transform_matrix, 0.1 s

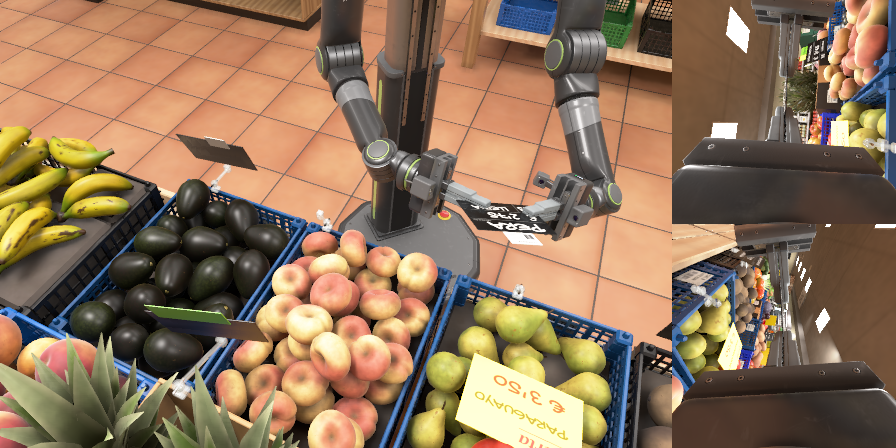R 486 -159 276, 87 48 9, -25 27 93, 1. L 525 -85 264, 17 -93 33, 25 -28 -93, 1. Camera 941 -562 880, -63 20 -75, 33 94 -2
right matrix: -0.425 -0.248 0.871 0.486 0.831 0.275 0.484 -0.159 -0.359 0.929 0.089 0.276; gripper: 0.001
left matrix: -0.953 0.249 0.174 0.525 -0.243 -0.281 -0.928 -0.085 -0.183 -0.927 0.328 0.264; gripper: 0.001

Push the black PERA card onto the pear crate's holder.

right matrix: -0.427 -0.241 0.871 0.487 0.832 0.272 0.483 -0.159 -0.353 0.932 0.084 0.275; gripper: 0.026
left matrix: -0.953 0.250 0.173 0.525 -0.243 -0.283 -0.928 -0.085 -0.183 -0.926 0.330 0.265; gripper: 0.000
